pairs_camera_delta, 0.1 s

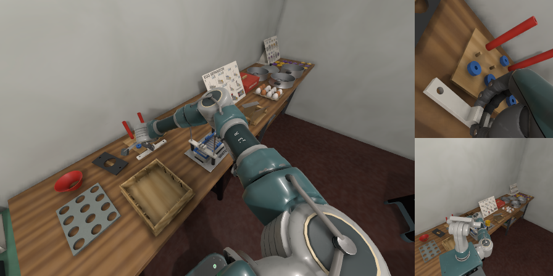R -310 52 749, 14 56 82, -76 -47 45, 17, tips 15 32 124, 24 63 125, 6 63 125, -10 41 57, -22 41 52. Base. Head -35 45. Camera 626, 0 -70 -71

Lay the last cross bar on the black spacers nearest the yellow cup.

position x=+26 y=-42 z=-18 rotation rx=-0.6 ry=+4.4 rz=+4.5 grip=-15 thumb thumb_x=+1 thumb_y=+17 thumb_z=-5 index index_x=-1 index_y=-8 index_z=-2 middle middle_x=-1 middle_y=-9 middle_z=-4 ring ring_x=-1 ring_y=+1 ring_z=-1 little little_x=+0 little_y=+1 little_z=-1 | base forward=+0 left=+0 turn_left=+0.0
